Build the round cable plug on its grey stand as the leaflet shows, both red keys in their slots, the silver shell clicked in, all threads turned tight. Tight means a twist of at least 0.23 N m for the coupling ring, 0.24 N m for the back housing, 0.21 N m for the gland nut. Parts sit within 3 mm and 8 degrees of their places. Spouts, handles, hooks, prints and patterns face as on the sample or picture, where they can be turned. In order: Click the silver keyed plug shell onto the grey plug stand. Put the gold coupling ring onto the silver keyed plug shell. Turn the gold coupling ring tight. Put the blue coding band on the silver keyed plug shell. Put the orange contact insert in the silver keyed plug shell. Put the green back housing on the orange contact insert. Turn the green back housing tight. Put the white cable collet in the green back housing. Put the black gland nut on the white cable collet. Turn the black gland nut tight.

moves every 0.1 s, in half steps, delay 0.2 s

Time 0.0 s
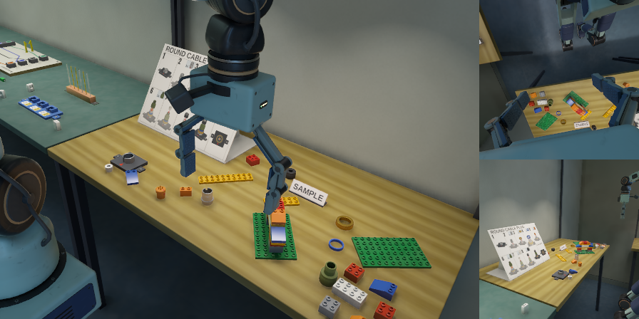C531 R499590372500600500417500556138e421499335

hold
B505500500
B518500500
B534500500
B546500500
B548500500
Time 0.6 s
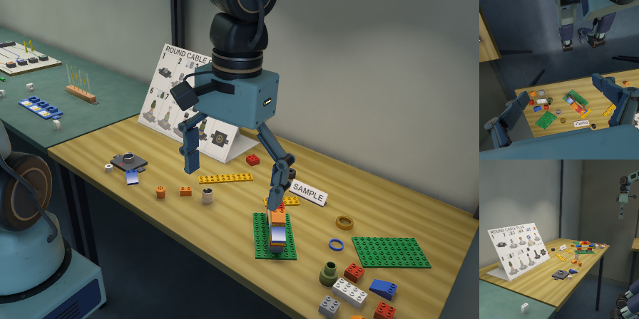C531 R504590380501600500417500556138e425499341

B541500500
B527500500
B511500500
hold
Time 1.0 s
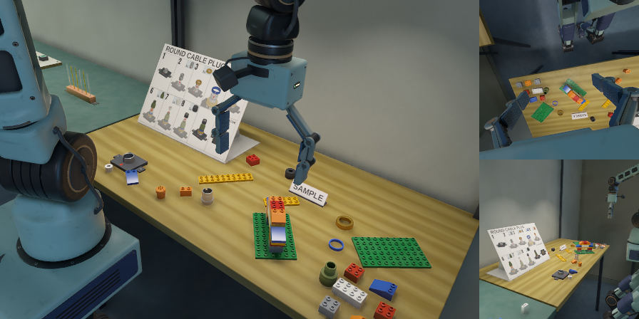C531 R513590393500600500417500556138e435499356

hold
hold
hold
hold
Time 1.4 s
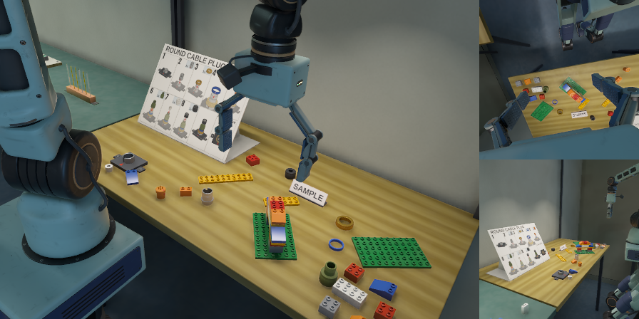C531 R513590392500600500417500556138e435499356

R496508512500508500460
R490516529500516500460
R484526548500526500460
R478536562500536500460
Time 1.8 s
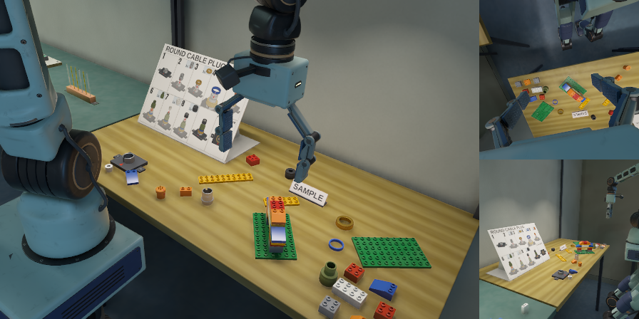C531 R512592396500600500422500562122e435498358

R474544575500540500460
R471546585500540500460
R471548587500540500460
R471550587502538500474
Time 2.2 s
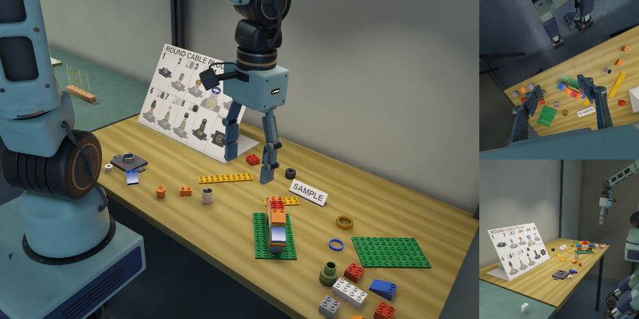C531 R506600411500600499441501581072e437496369

R470550589502538500500
R469550587502540500500
R469548587502540500500
R471548587502540500500
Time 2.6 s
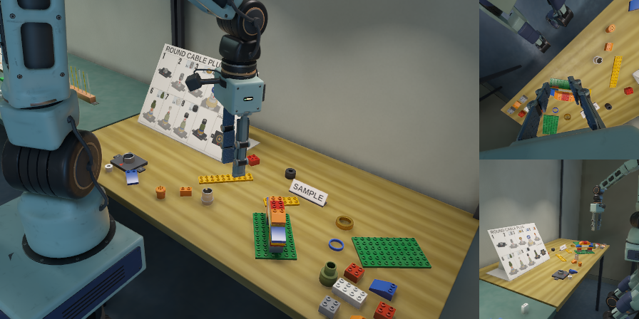C531 R500611429500600499467501594046e439496385

R473548587502538498500
R471550587502538498500
R471554585502540500500
R473558581502540500500e492530590
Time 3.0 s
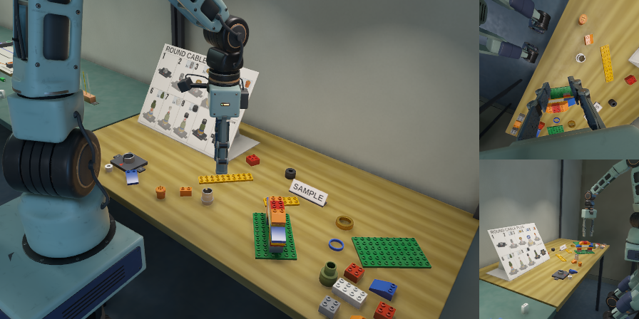C531 R493622448500600499496501600046e440499403

R477566572502540500500e490534590
R480570558502540500500
R487570537502538500500
R495562520502536498500
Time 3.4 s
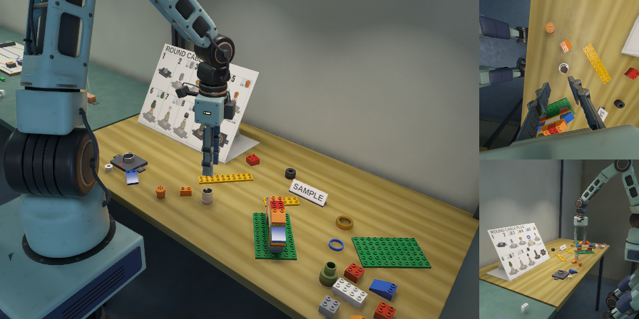C531 R487637463500600499527501596046e439506423

R499548508502530498500
R500534502502522500500
R500516500502510500500
hold
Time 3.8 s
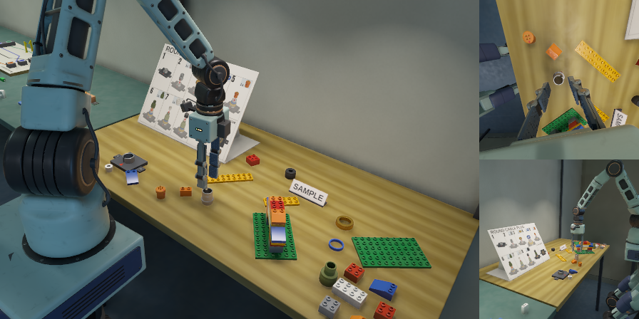C531 R486648466500600499548501588046e439512432

hold
hold
R500512500
R498526498
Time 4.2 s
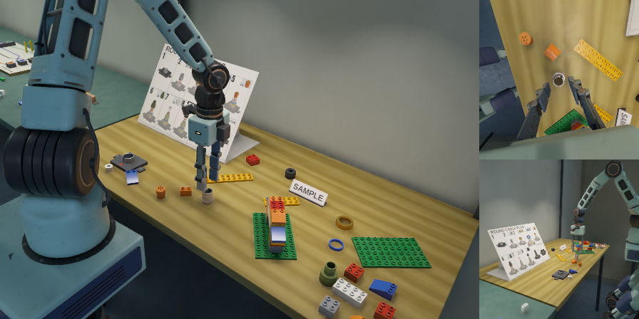C531 R486648466500600500549500587046e440512432

R498536498
R500534500
R500528500
R500520500
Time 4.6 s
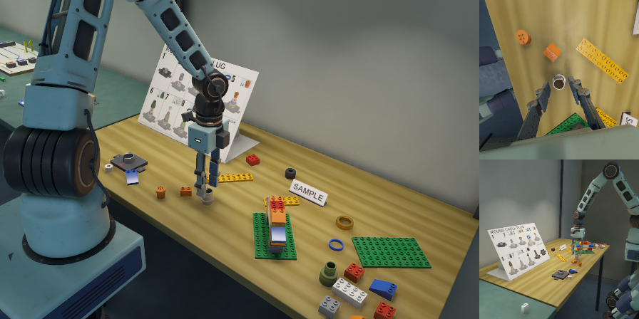C531 R486655466500600500548500587046e442515436

R498510500
hold
hold
hold
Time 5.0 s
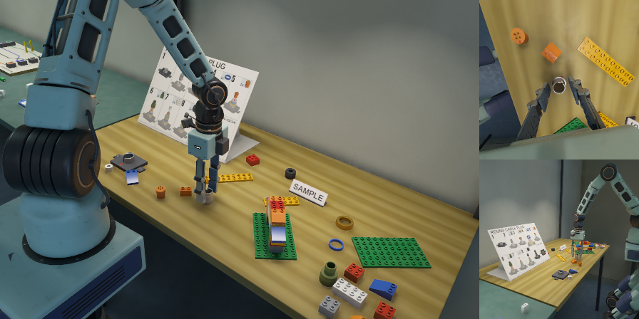C531 R486658466500600500548500588046e443517437

R502500500500500500474
hold
hold
hold
hold
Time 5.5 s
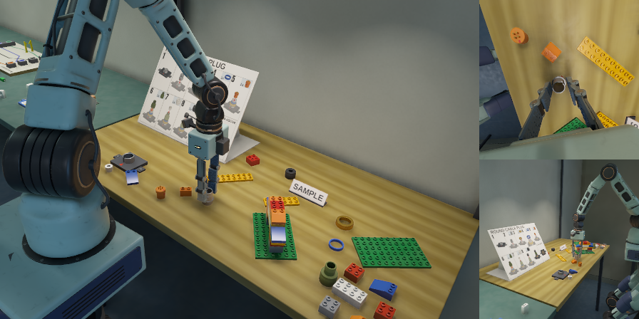C531 R486658466500600500548500588027e443517437

hold
hold
R500500500500500500504
hold
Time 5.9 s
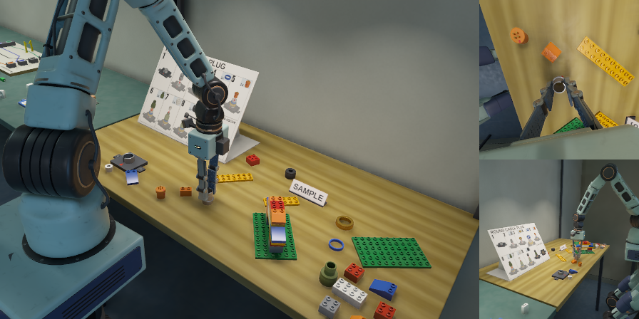C531 R486658466500600500548500588027e443517437

hold
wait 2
R500484500
R500464500
R496438499
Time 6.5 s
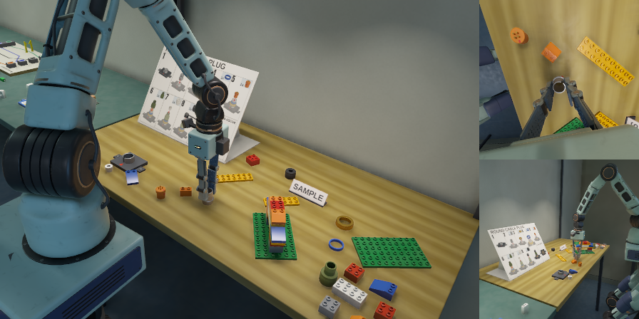C531 R486657466500600500548500588027e443516437

R494420503500498500500
R478410515500486500500
R462412527498472500500
R442430543498450500500
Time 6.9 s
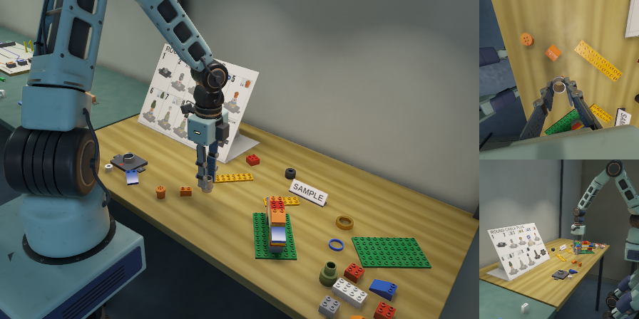C531 R485643466500600501547499588027e437508426

R426454555500434500500
R415476564500426500500
R411490565500424502500
R411498565500424502500
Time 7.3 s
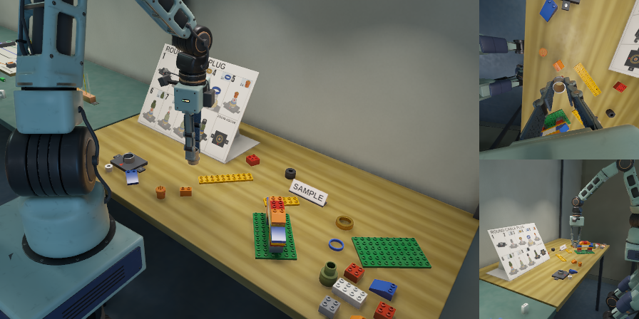C531 R471629476501600500509500600027e431505420

R413500563502426502500e477512521
R411500565502426502500
R411502563502428500500
R413506563502428500500
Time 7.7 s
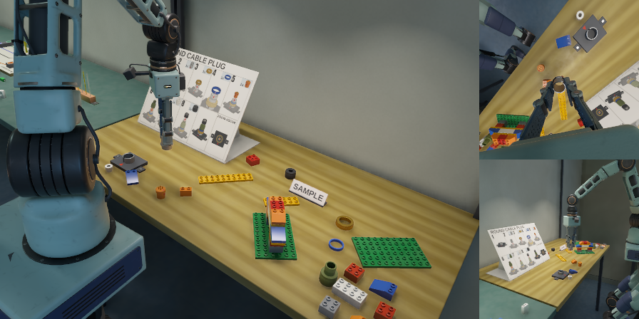C531 R451629490500600500453500588027e427507424

R415514562502426502500
R422534559500424502500
R433552550502426500500
R455562533502428500500
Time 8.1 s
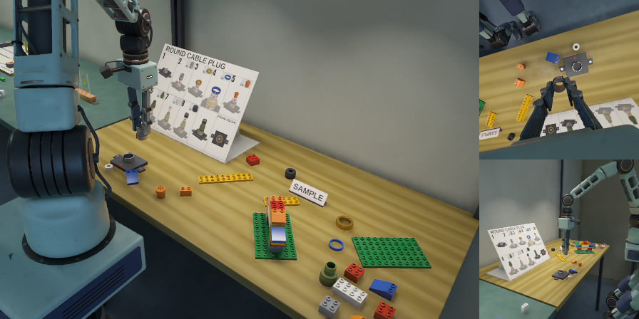C531 R432631503500600500413500549027e423513433

R476564517502428502500
R493554507502442502500
R500536502502460502500
R500518500502480500500
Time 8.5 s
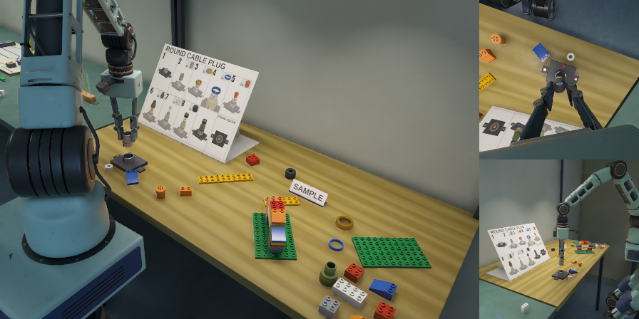C531 R423645509500600500400500498027e424520442

hold
hold
hold
hold
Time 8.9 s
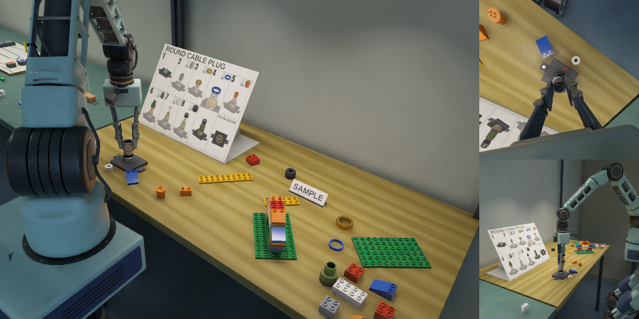C531 R423648510500600500401500485027e425521442

R500504498
R500508498
R500512498
R500512500
R500512500
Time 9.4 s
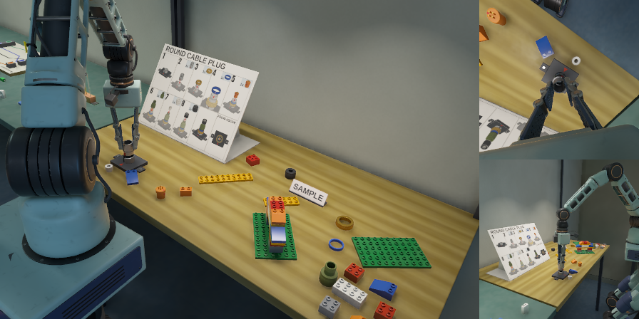C531 R423649509500600500401500485027e425521443

R500510500
R500512500
R502516500
R502514500
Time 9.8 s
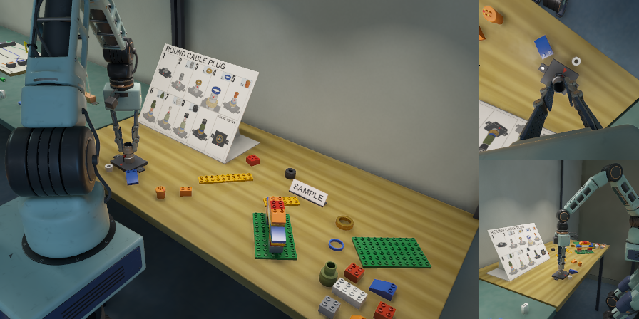C531 R423651509500600501401500485027e425522444

R504510501
R504508501
hold
hold
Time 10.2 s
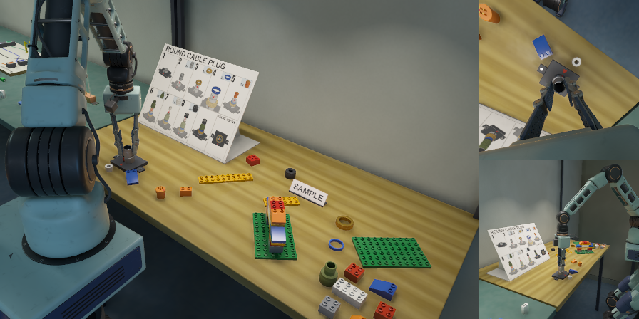C531 R423653509500600500401500486027e425523445

R504502501
R504498501
hold
R504496501
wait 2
R500500500
hold
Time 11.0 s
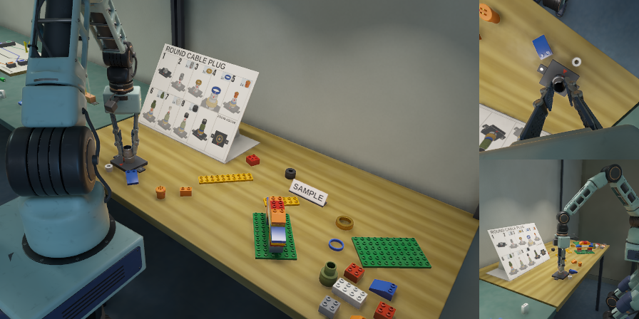C531 R423653509500600500401500485027e425523445

hold
hold
R500500500500500500512
hold
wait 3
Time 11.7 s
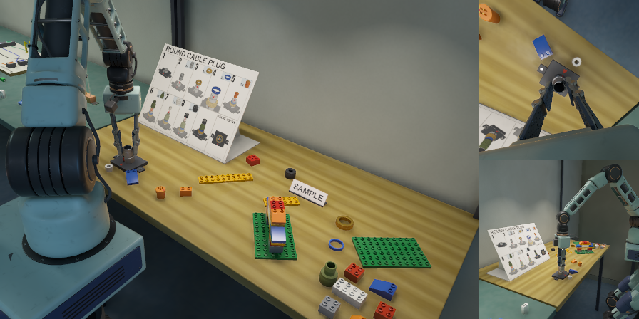C531 R423653509500600500401500486039e425523445

hold
R502482500500496500521
R506460499500492500500
R513438496500488500500
R521426491498486500500
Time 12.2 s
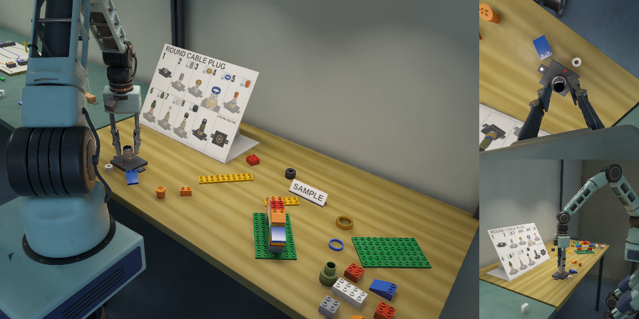C531 R423651509500600500401500483045e425521443

R547428482500484500500
R574442473500482500500
R593464466498482500500
R599482464498484500500
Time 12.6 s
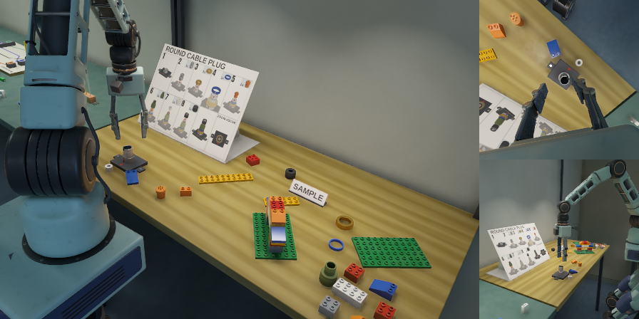C531 R431636506500600501404500473060e431513434

R604492463500484500500
R602496463500484500500
R604498461500482500500
R602498463500482500500
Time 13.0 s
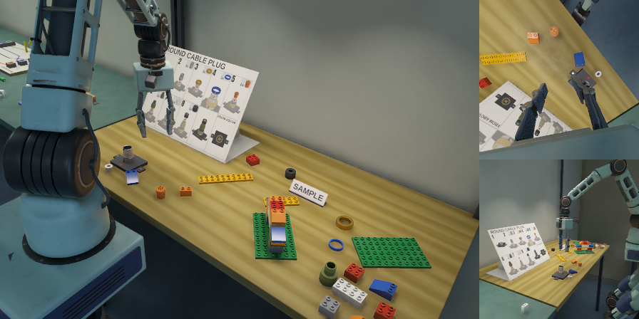C531 R453632499500600500408500461060e441510428

R602498463500484498500
R601498465498484498500
R601496465498484500500
R604496463500484500500
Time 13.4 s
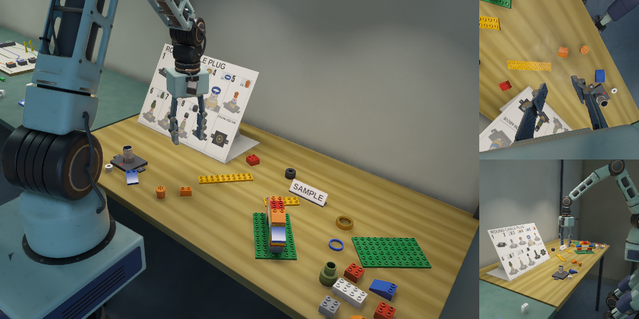C531 R475631491500600501414500449060e450509425

R604498461500484498500e535506492
R602496463500482498500
R601496465500482498500
R605496465500484498500
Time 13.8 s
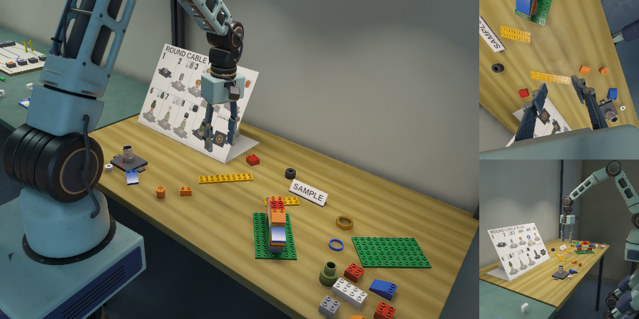C531 R498630483500600500421500438060e459511423

R606496463500484500500
R602496461500484500500
R600498458500482498500
R601500454500482498500
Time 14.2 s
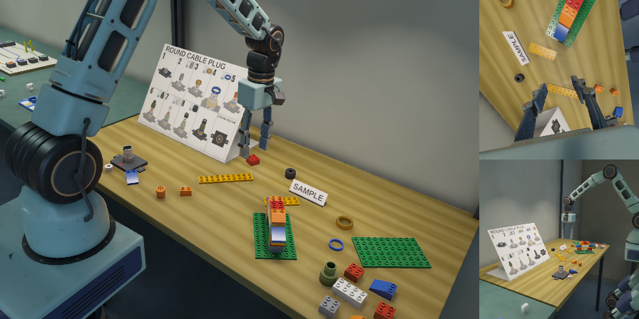C531 R521629476499600500430499429060e470515421

R599504452500484498500
R597506448500484498500
R591506447500484500500
R594510446500484498500
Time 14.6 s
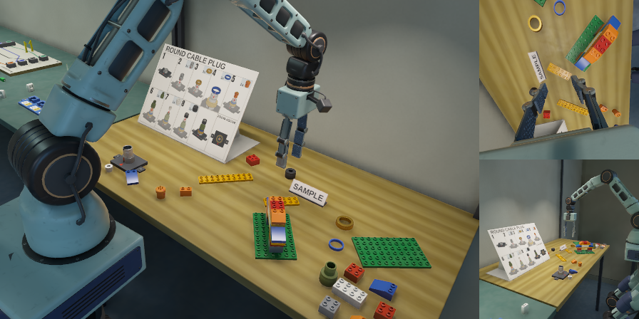C531 R543630466500600500440500420060e482520418

R592518445500484498500
R588528447500484498500
R579550454500482498500
R561568465502482498500e549556496
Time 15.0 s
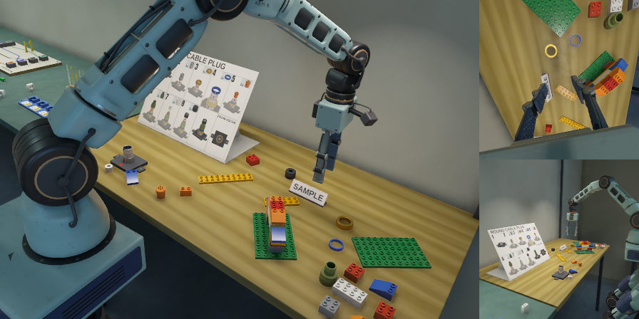C531 R563633455500600500450500413060e495529413

R537574479500484498500
R520568488500484498500
R506552499500488498500
R500538500500492498500
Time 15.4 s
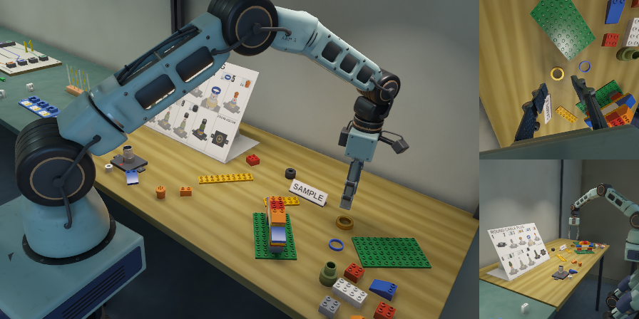C531 R574647448500600500462500408060e504541413

R498520502
hold
R500500500500500500500
hold
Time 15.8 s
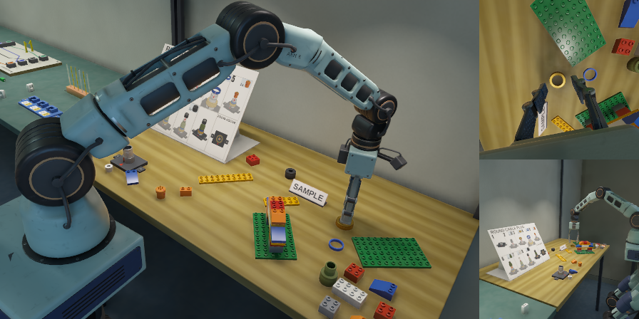C531 R575654448500600500467500406060e505543413

hold
R499510504
R501522506
R501530504
R502530502
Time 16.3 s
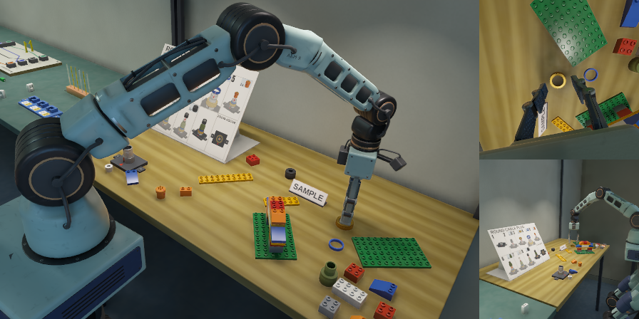C531 R575656448500600500467500406060e505544414

R502524502
R500518500
R500508500
R500502500
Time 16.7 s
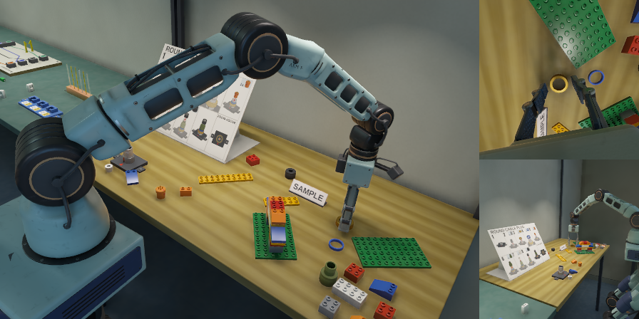C531 R575662449500600500467500406060e507547414

hold
hold
R500500500500500500476
hold
hold
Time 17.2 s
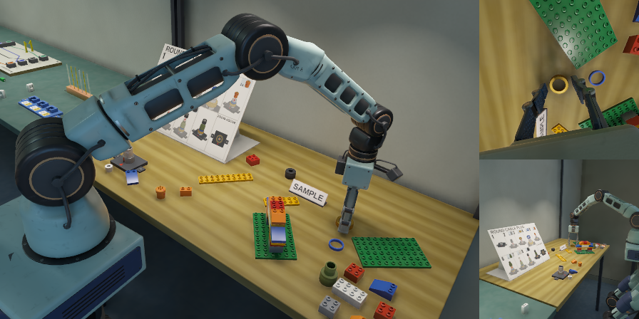C531 R575662449500600500467500406058e507548414

hold
hold
hold
R500500500500500500494
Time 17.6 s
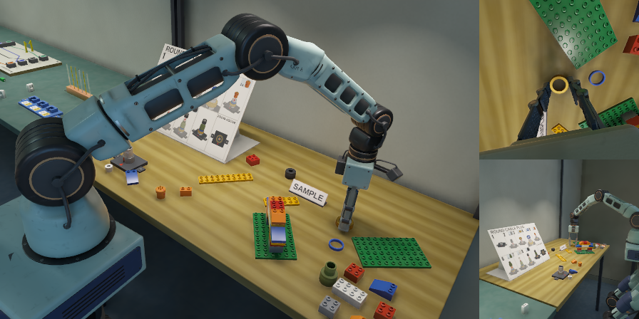C531 R575662449500600500467500406042e507548414

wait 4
R500484500
R500462500
R498436502
R492420503
R478408511500492500500
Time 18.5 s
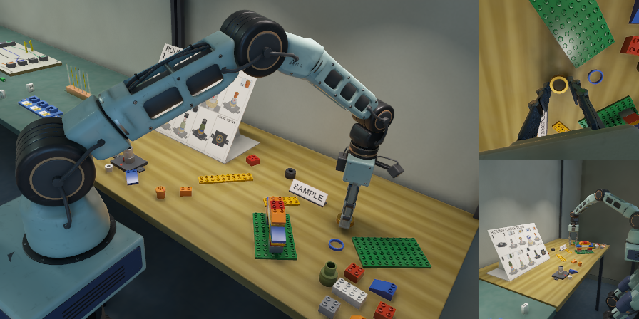C531 R575657449500600500467500406042e505543413

R459410519500484502500
R438426530500474502500
R418448542500466500500
R405472548498464500500
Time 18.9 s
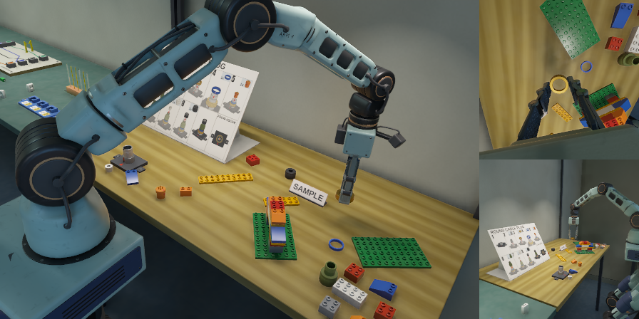C531 R569637452500600500474501403042e497530412

R403486548498464502500
R403496550500462502500
R405496548500462502500
R401496550500462502500e454472512
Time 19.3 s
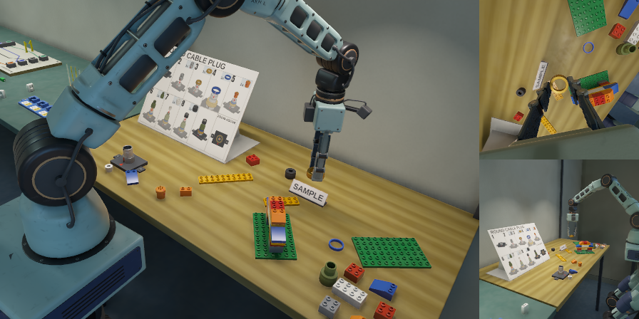C531 R548632462501600500502500400042e486520413

R401496550500464500500
R403496548500464500500
R403498546500462502500
R401500546500462502500
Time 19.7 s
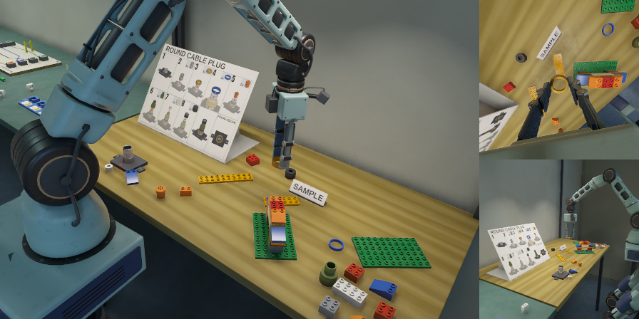C531 R527631472501600500530500404042e476515415

R399500546500464500500
R396500543500464500500
R396500541500462502500
R398504537500462502500
